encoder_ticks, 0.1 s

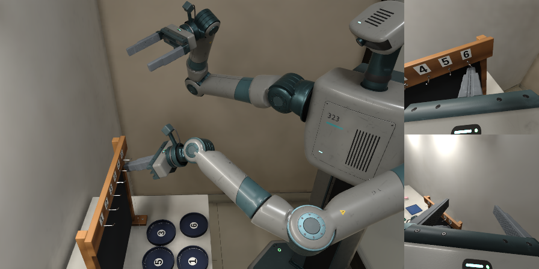R joints -10 73 78 136 -105 92 30, 413 -572 630, 95 -18 -26, -17 -98 5, 128. L joints 70 -23 -77 75 -149 49 38, 559 -495 333, 41 -80 -44, -89 -45 -1, 0. Torso joints 747. Camera 924 167 954, -60 -57 -57, -69 73 0
1936,2880,2939,3599,853,3089,2385,128,2848,1790,1174,2896,352,2609,2483,0,747

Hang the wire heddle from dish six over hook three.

1936,2880,2939,3599,853,3089,2385,128,2849,1796,1176,2917,349,2622,2490,0,747
